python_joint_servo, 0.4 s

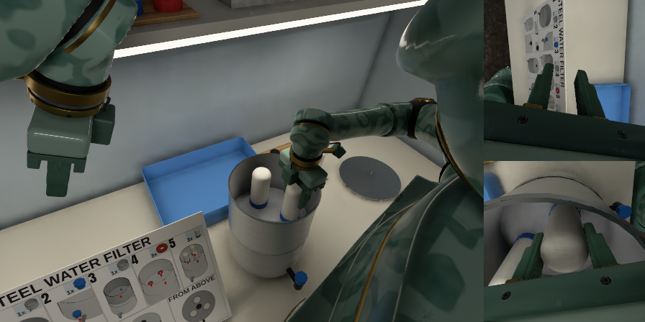R joints 53 55 -65 132 -154 121 131, 319 -221 236, 0 0 -100, -98 20 0, 48. L joints 132 34 -103 111 -122 127 89, 415 191 522, 26 33 -91, 88 -46 9, 28. Torso joints 454. Base. Camera 91 196 784, 51 -51 -69, -68 -73 3
right.servo_j([0.925, 0.958, -1.138, 2.308, -2.687, 2.116, 2.287])
right.gripper.move(0.048)
left.servo_j([2.309, 0.591, -1.805, 1.944, -2.137, 2.223, 1.562])
left.gripper.move(0.028)
torso.move(0.454)
base.move(0.000, 0.000, 0.000)

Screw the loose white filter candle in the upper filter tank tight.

right.servo_j([0.865, 0.946, -1.099, 2.300, -2.720, 2.118, 2.453])
right.gripper.move(0.044)
left.servo_j([2.309, 0.590, -1.806, 1.940, -2.137, 2.223, 1.559])
